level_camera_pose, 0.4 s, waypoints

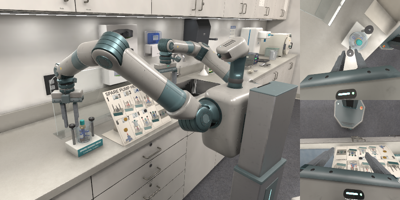R 86 380 1208, 0 100 0, -78 0 -62, 128. L -370 461 945, 1 100 0, 100 -1 9, 37. Base. Camera 615, 0 34 94, 100 0 0
R521595552500600500422500438128 L408615486501600500600499509037 B500500500

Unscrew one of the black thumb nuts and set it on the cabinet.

L408615486501600500575499433037
